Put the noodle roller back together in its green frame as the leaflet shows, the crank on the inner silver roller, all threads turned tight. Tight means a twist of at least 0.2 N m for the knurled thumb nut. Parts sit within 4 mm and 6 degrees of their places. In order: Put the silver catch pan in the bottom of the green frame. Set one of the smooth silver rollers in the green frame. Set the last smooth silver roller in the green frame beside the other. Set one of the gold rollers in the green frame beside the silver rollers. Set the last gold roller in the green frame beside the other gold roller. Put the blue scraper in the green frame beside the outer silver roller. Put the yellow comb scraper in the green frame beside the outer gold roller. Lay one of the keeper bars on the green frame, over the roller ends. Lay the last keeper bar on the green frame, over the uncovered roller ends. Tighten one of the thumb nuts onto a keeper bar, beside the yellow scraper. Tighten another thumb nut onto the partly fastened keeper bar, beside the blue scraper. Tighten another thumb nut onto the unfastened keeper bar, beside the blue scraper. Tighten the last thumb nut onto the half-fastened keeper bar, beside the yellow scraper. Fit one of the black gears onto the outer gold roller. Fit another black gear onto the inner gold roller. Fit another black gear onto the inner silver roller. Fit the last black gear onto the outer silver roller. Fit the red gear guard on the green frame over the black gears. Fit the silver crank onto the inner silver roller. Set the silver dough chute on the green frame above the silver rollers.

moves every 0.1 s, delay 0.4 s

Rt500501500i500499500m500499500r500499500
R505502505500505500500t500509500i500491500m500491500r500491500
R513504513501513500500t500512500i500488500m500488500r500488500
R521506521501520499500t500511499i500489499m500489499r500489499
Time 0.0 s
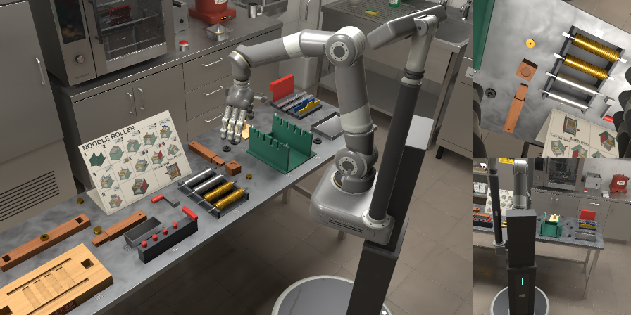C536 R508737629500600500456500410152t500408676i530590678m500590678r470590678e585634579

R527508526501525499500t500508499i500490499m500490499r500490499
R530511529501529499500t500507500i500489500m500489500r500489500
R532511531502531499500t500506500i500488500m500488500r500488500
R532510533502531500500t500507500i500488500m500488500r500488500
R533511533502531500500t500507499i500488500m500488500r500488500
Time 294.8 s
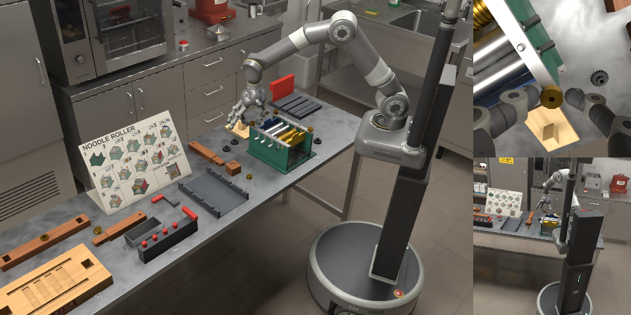C536 R522773694500600500404500471028t500473675i530610668m500525678r470609669e603653670

R500500500500449500500i500504496r500504497
R500500500500449500500r500501499
R500500501500449500500i500502499
R500500501500452500500r500502498
R500500500500471500500
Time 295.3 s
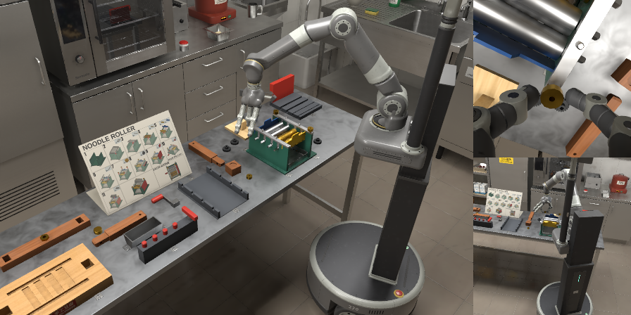C536 R522773694500600500472500404030t500473675i530622659m500526678r470624658e605652678

R500500500500490500500r500504496
hold
R500500500t500503500m500497500r500503497
Rt500504500m500496500
hold
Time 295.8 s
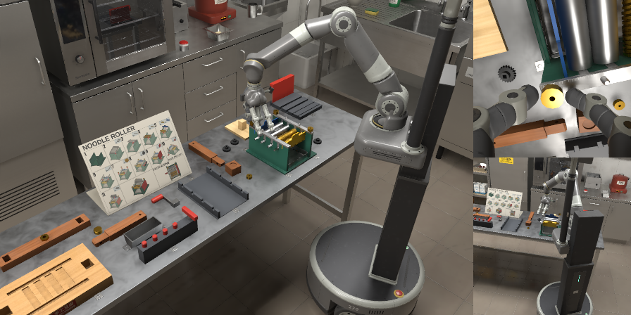C536 R522772694500600500546500411030t500472675i530625657m500526678r470622660e607653685

R501500499t500502500m500496499r500503497
Rt500508497i500496503m500486495r500500499
Rt500515495i500493506m500477491r500496503
Rt500516494i500493506m500477490r500494505
Rt500515495i500492506m500479492r500494504
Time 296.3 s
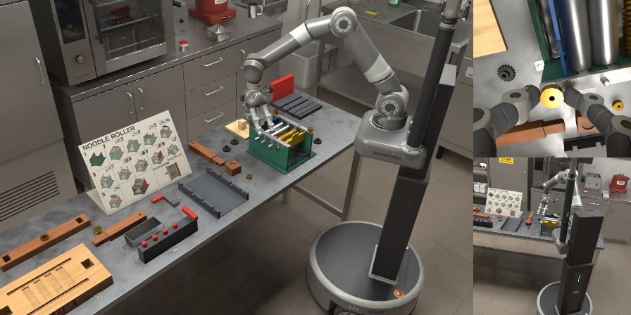C536 R522773694500600500546500411024t500475675i530625657m500522678r470621660e607653685

Rt500513496i500492506m500482493r500496503
Rt500512496i500492506m500483494r500496503
Rt500510497i500492505m500485495r500494504
R500499500500504500500t500509497i500492505m500487495r500497502
R500499500500522500500t500508498i500493504m500488496e498499491
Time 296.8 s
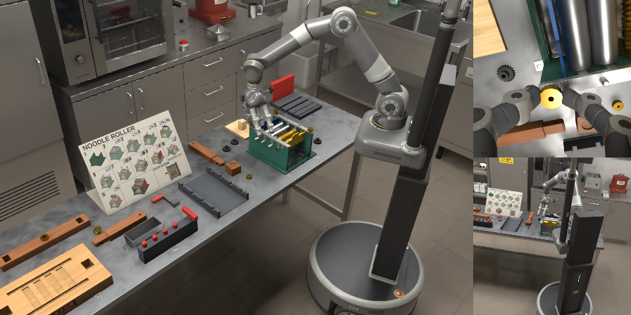C536 R522773694500600500546500411019t500477675i530615665m500519677r470612667e607653685

R500500500500541500500i500492504m500489497r500499501
R500500500500550500500t500507498m500490497
R500500500500552500500t500506498i500494503m500491497r500499501
R500500500500552500500t500505498i500494502m500492497r500501499
R501500500500551500500t500504499m500494498
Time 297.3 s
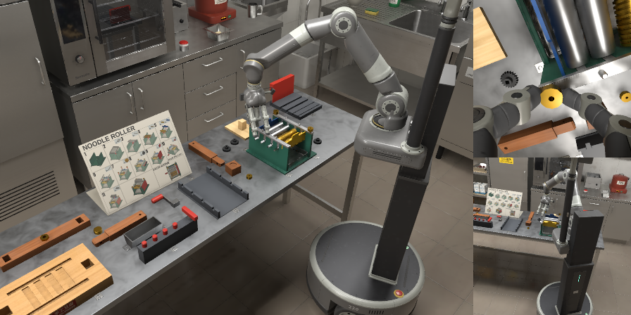C536 R522773694500600500524500403020t500476675i530604672m500520677r470608670e606653684

R501500500500551500500i500499500m500495498r500502498
R501500500500552500500t500503499i500503499r500505497
R501500500500552500500i500504499m500494498r500507496
R500500500500551500500t500504499m500493498e495502483
R500500500500551499500i500499500m500491497r500503498
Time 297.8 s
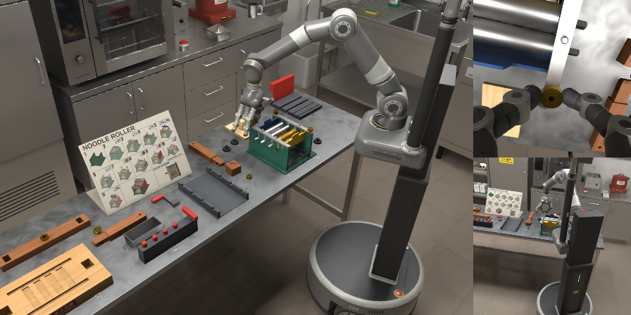C536 R522773694500600500432500427021t500476675i530594676m500520678r470604673e605652676

R501500500500552500500t500505498i500497501r500499500
R501500500500552500500r500498501
R501499500500551500500i500498501r500498501
R501500500500551500500m500490497r500495503
R501500500500551500500t500506498m500488496
